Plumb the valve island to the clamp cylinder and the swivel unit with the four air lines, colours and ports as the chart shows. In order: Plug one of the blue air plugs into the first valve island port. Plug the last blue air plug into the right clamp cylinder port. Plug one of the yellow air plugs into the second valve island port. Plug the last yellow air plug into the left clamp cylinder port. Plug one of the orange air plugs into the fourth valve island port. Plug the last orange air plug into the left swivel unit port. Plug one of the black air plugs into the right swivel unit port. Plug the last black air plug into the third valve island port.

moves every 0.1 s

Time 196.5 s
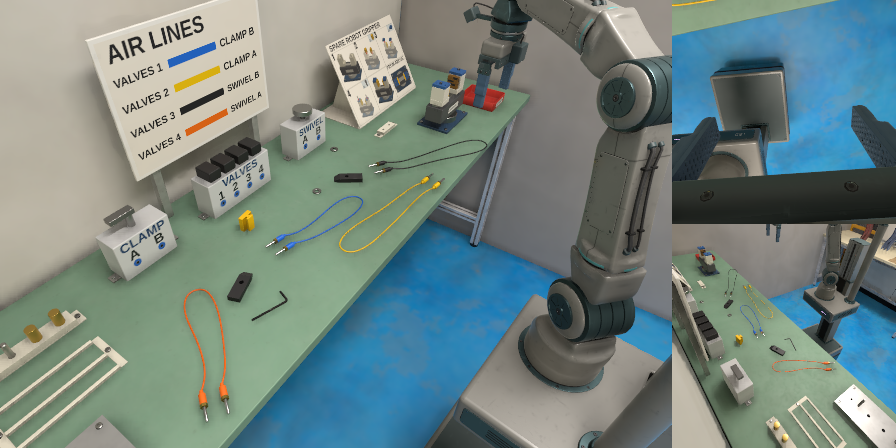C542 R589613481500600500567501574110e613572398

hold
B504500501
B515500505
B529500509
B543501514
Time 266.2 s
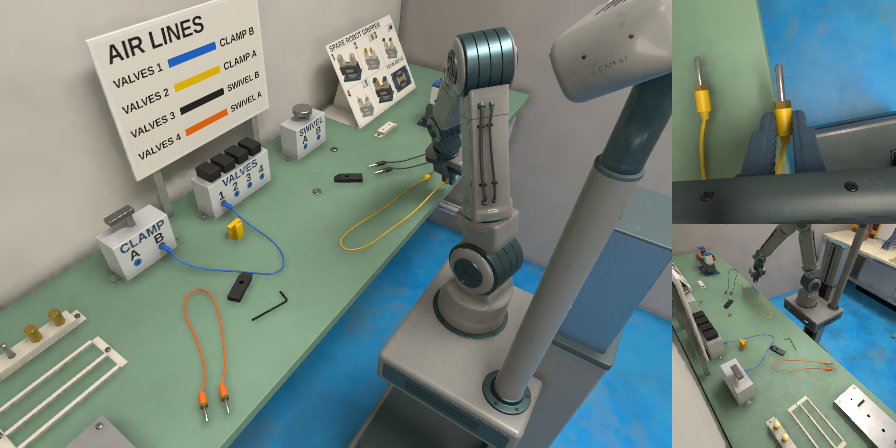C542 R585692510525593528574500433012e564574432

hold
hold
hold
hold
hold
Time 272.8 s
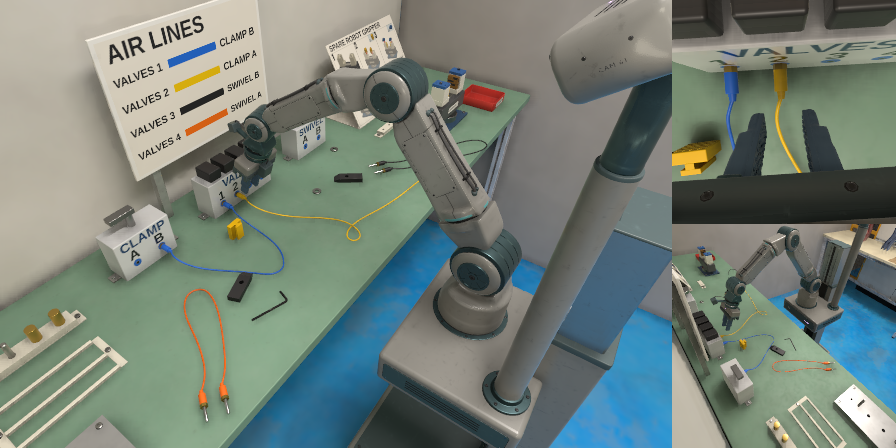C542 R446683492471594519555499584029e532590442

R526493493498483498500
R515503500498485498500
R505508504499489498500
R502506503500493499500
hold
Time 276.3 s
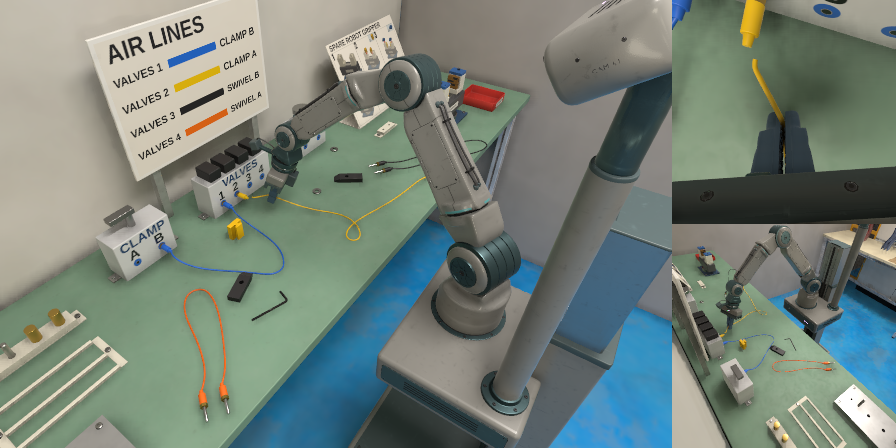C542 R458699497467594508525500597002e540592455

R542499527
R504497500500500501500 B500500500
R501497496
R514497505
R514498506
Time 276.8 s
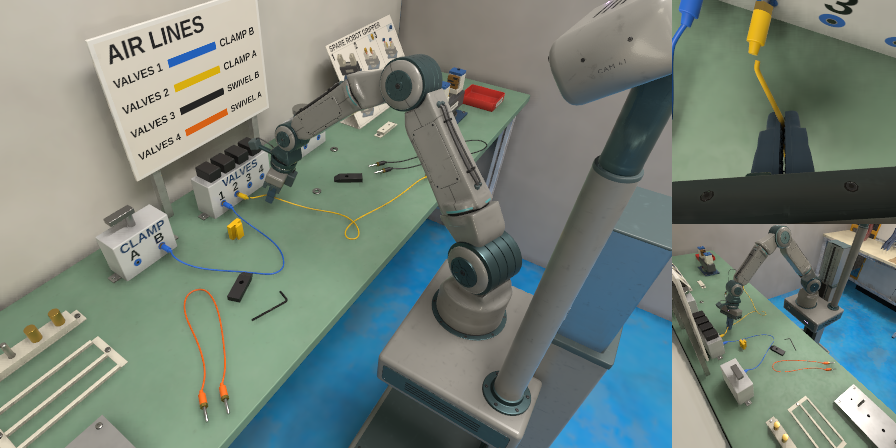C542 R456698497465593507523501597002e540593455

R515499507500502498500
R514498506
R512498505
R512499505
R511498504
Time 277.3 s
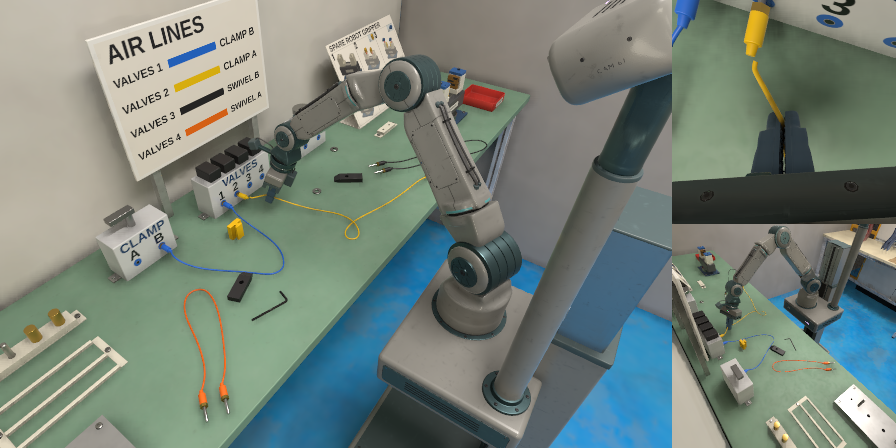C542 R456699497466594507524501597002e540593456

R510499504
R510499504
R509499504
R508498503
R508499503
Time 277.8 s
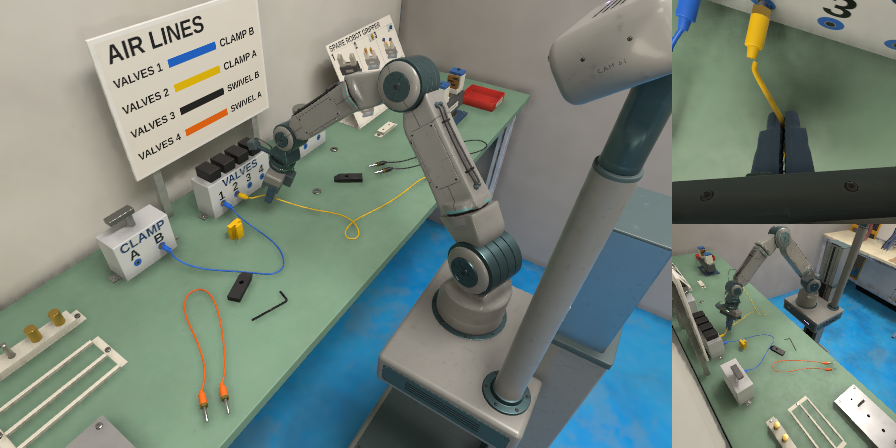C542 R456699497466594508524501597002e539594455

R507499503
R506499501
R504499497
R501500493
R497501489
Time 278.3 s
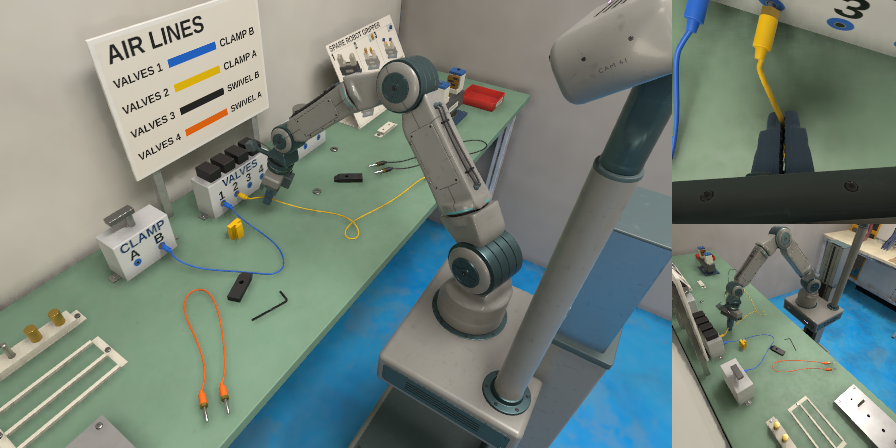C542 R455699495467594508525501597001e538593454

R495501488500500500500
R495500490
R495500492500500500525
R496500495
hold
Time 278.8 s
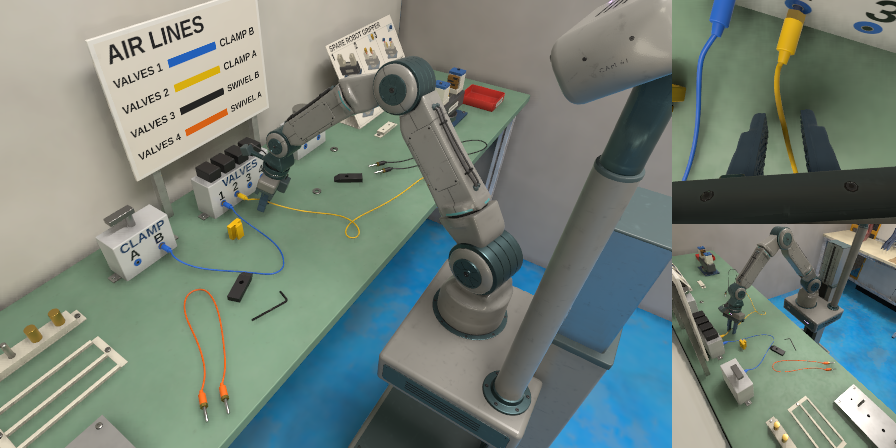C542 R452699491467594508525501597026e536593452

R500500500500499500500
R501496500
R502487499
R502477500500502500500
R498470503500507500500
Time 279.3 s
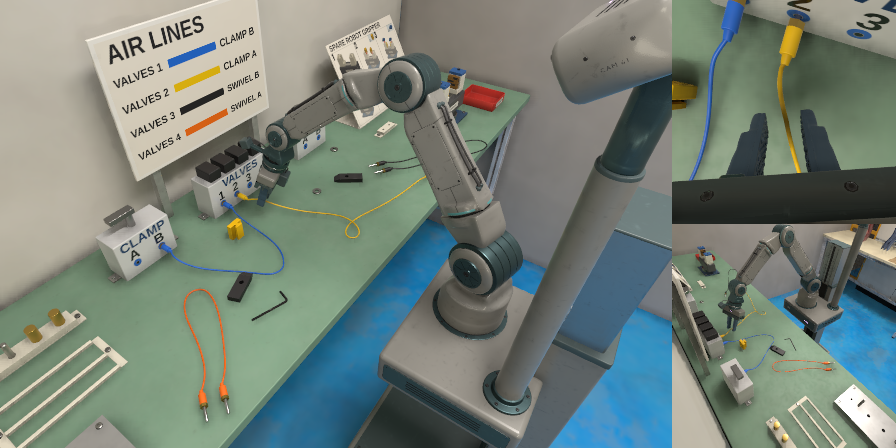C542 R453692491467594509527501596026e538591450

R492472507500511501500
R485483509501514501500
R481492510501516501500
R479496510501517501500
R482497509501515501500
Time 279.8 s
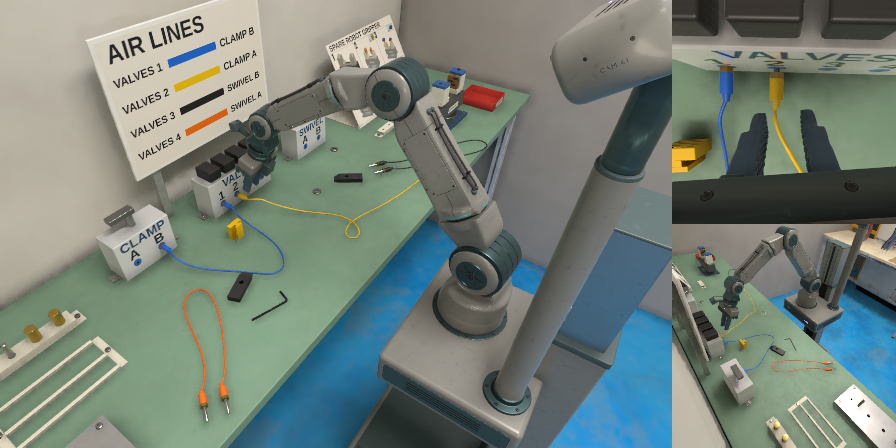C542 R444685496469593519552500585026e531591444

R487498507501511501500
R492498504501507500500
hold
hold
hold
hold
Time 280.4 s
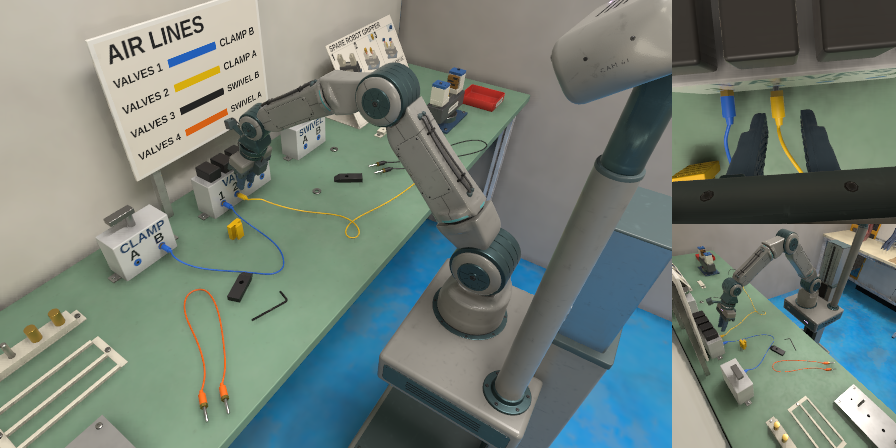C542 R441685497471593522560499580026e527593442

R498508500500500501500
R495516500
R494522501500499501500
R494522501
R496518501
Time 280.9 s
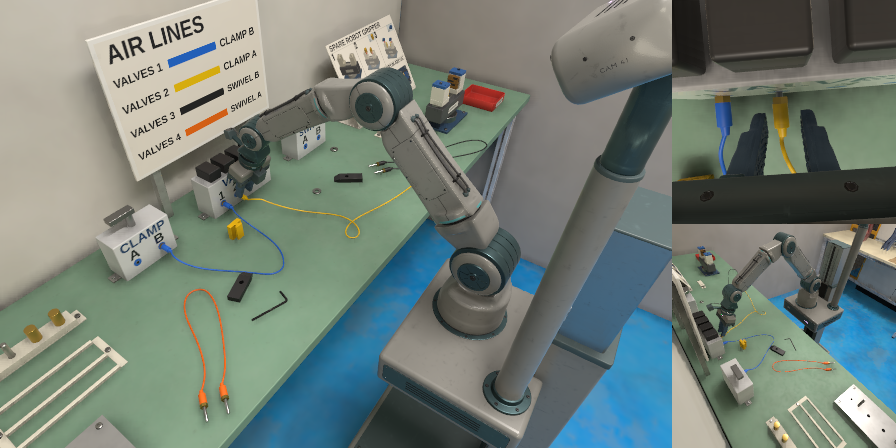C542 R439693497469593522559500581026e524597445

R497513501
R499506501
hold
R500500500
R500500500500500500473
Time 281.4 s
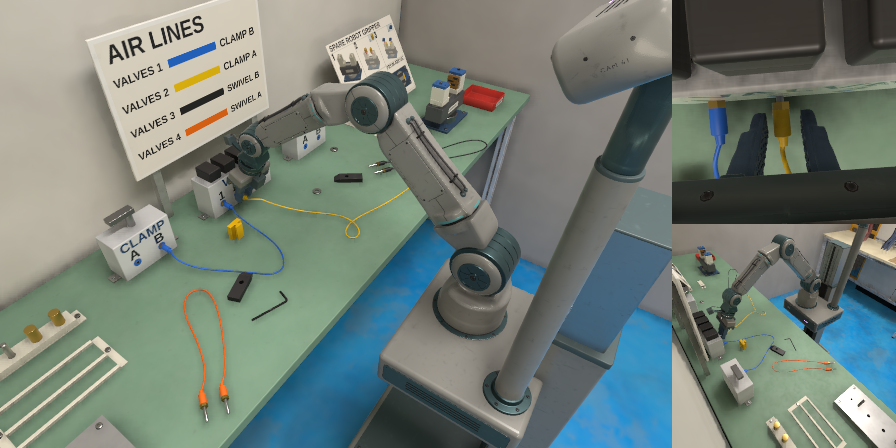C542 R438696498469593522559500581026e522599445

hold
hold
hold
R500500502
R497500503
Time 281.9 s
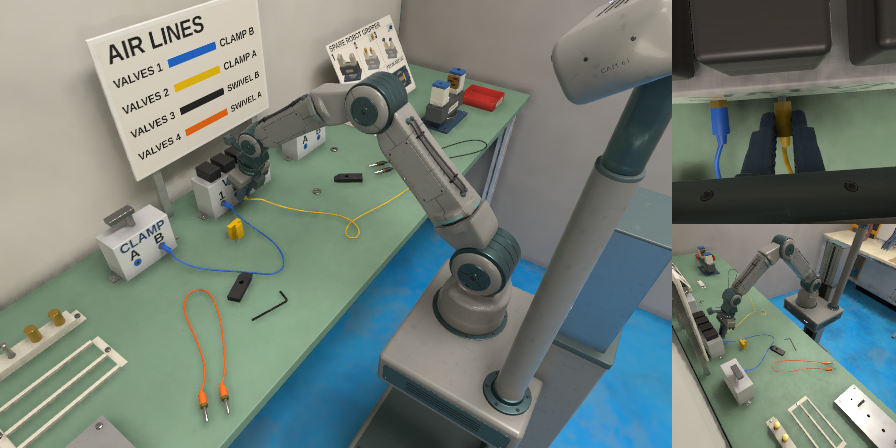C542 R438696497469593522559500581012e522599445

R495500505
R492500507
R491500508
R492500507
R491500508
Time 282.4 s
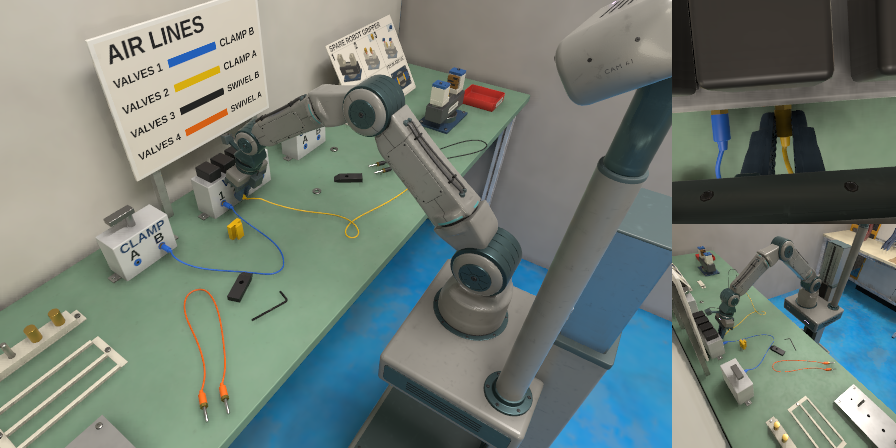C542 R437696498471594521559500581012e521601447

hold
R493500507
R496500505
R498500503
R500500501
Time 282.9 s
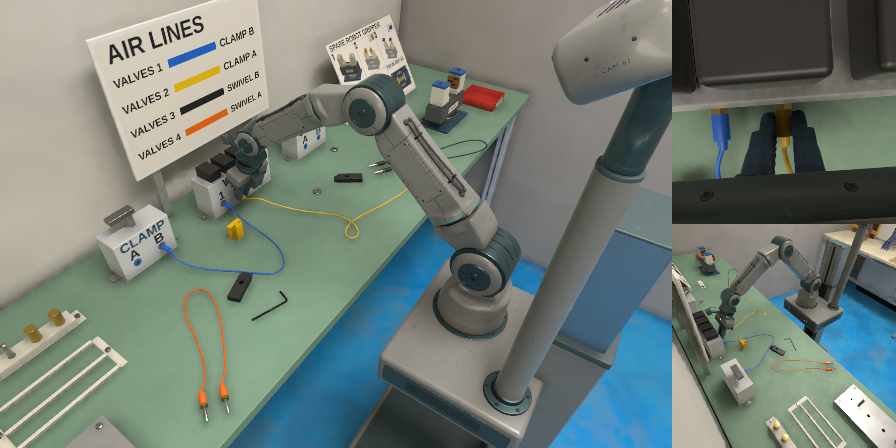C542 R437696498470593521559500581012e521600446

R501500501
hold
hold
R501500501500500500515
hold
hold
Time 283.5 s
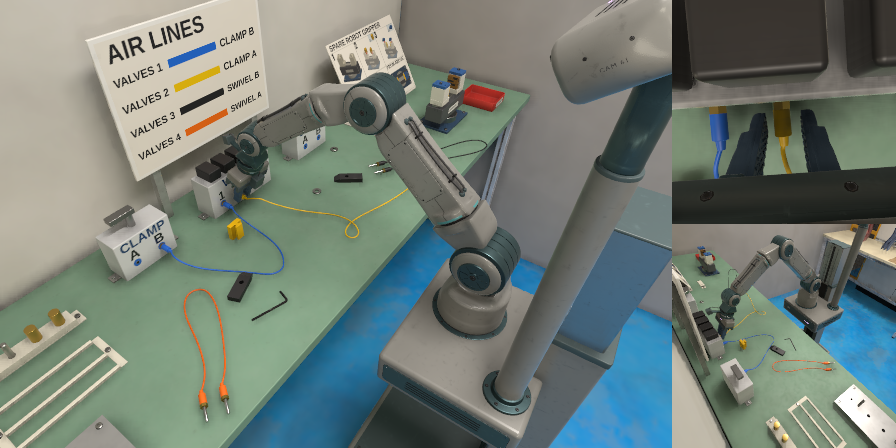C542 R437697498469593522559501581027e522599446

hold
R502496498
R506489496
R514479494500502500500
R527469493500506500500
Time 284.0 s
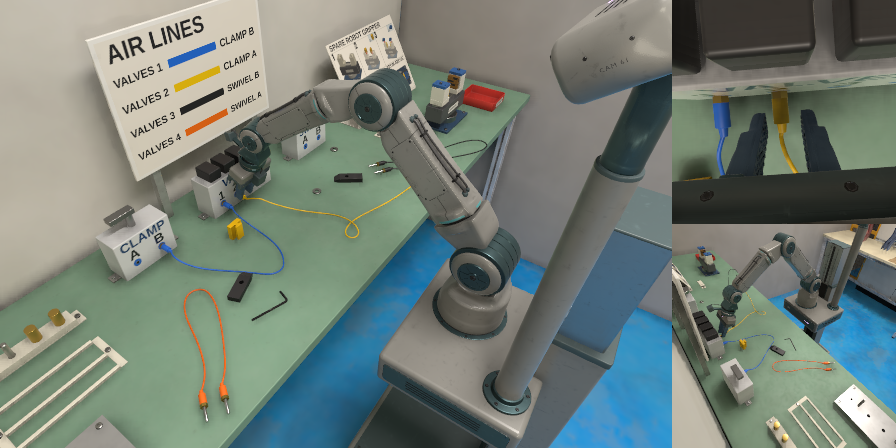C542 R440692497469593522560500580027e525596444

R541469500500513500500
R552478509500520500500
R557488516500524500500
R559492518500525500500
R560493519499525499500
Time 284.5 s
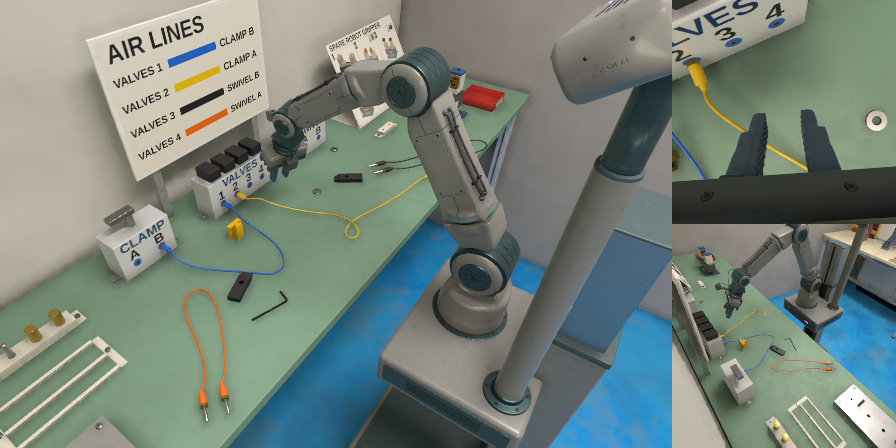C542 R467681502479592532584501554027e538583433

R560495519499524499500
R560497519500523500500
R560497518500523500500
R560498518500522499500
R560499518500521499500
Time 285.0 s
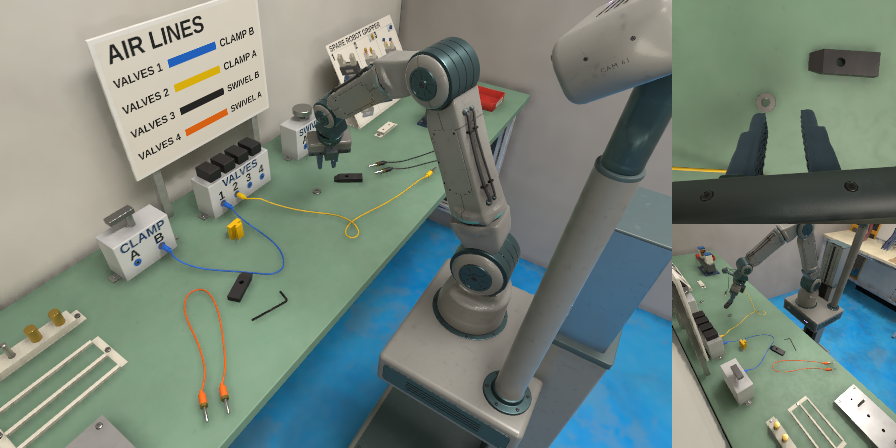C542 R500679511494593537599501514027e548578429

R560500517500520500500
R560501517500520500500
R560502517500521500500
R559502517499521500500
R560503517499522499500
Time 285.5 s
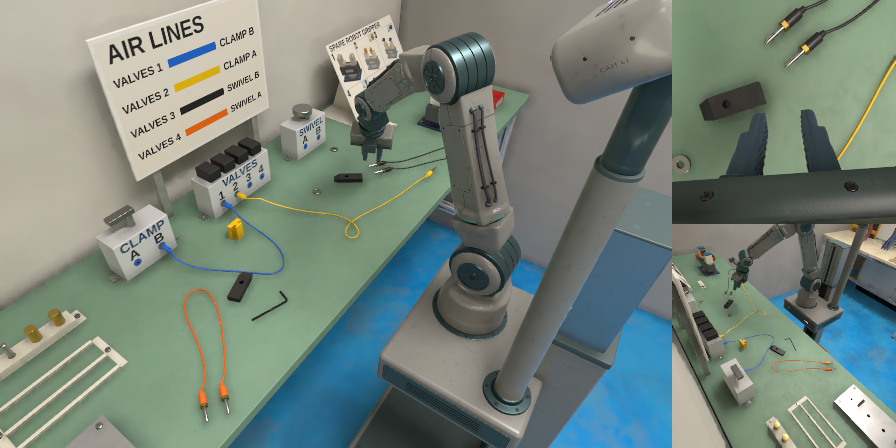C542 R533679521508593536597501475027e554576430

R560504517500522499500
R559505516500523500500
R558506515500523500500
R553506514500521499500
R544505512500518499500
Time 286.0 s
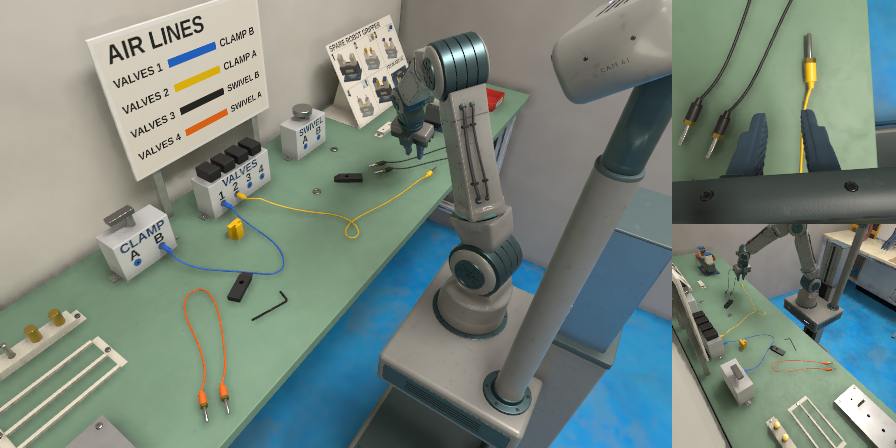C542 R564682529523593529578500437027e554579438

R533504509500515500500
R521503506500510500500
R511501503501505500500
R504500501
R501500500
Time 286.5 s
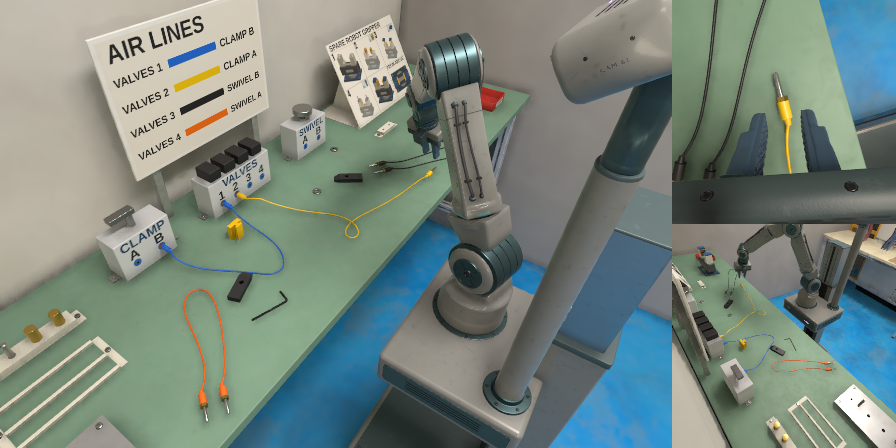C542 R575684532527593525567501425027e554581443

hold
hold
R500507500500497500500
R500516501500494500500
R500526502499491500500
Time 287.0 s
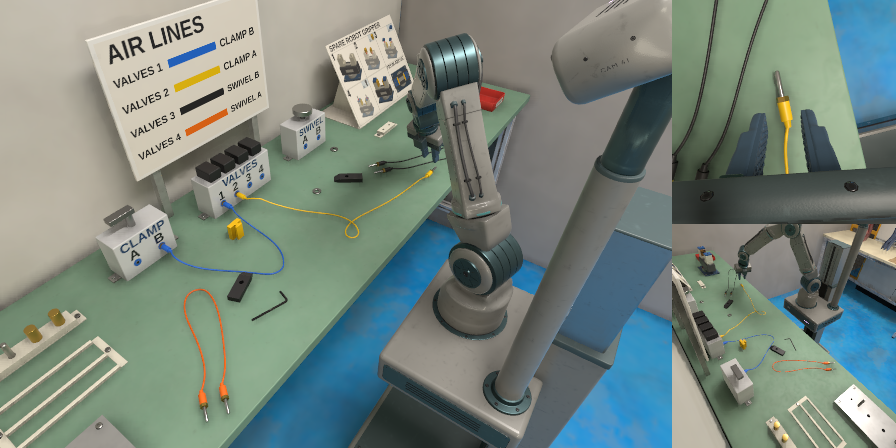C542 R575688532526593527571501430027e554581444

R500531502500490500500
R501531502500492500500
R502526503500495500500
R502519503
R501512502500499500500
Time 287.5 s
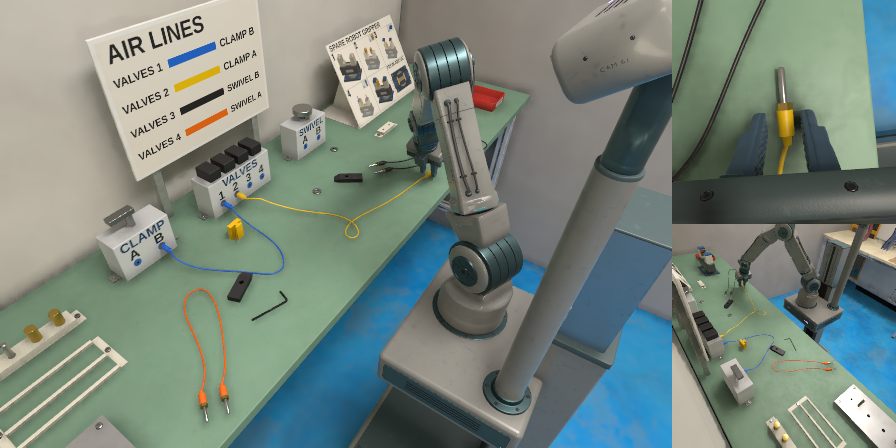C542 R576702534523593529578500438027e553586453

R500506500
hold
R500500500
R500499500500500500473
hold
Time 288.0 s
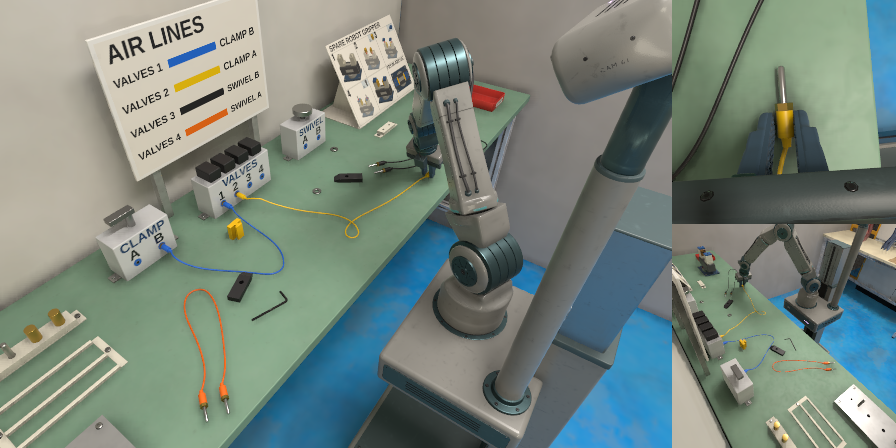C542 R576703534523593529578500438013e553587454

R500500500
hold
R500499500
R500494499
R499488498
R497479497
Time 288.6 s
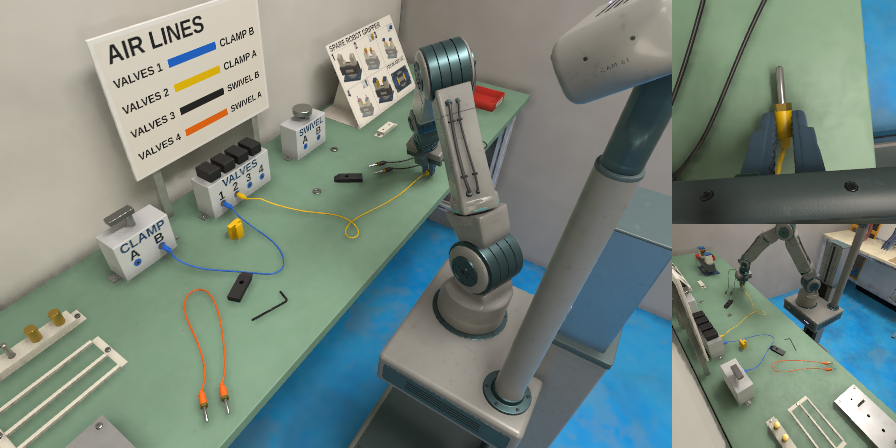C542 R575700533523593529579500438012e554585452

R496471496
R497470495
R497475495
R499483497
R499490499
